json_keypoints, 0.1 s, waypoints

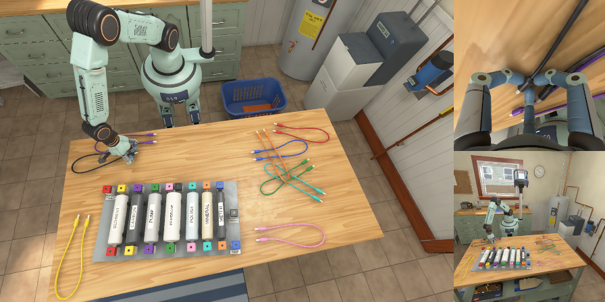R 390 -237 1, -3 13 -99, -98 -21 0, 18, tips 0 -18 133, 13 8 132, -15 9 132. Base. Camera 894 81 937, -42 13 -90, 20 98 4
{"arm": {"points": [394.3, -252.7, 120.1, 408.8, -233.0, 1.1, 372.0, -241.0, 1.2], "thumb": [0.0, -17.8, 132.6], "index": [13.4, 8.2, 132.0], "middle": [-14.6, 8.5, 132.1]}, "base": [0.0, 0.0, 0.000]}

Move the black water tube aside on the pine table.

{"arm": {"points": [394.9, -254.0, 120.6, 400.7, -235.7, 1.7, 381.1, -240.0, 1.8], "thumb": [0.0, -8.8, 126.9], "index": [1.5, 1.0, 123.7], "middle": [-2.5, 0.9, 123.6]}, "base": [-0.5, -0.1, 0.000]}
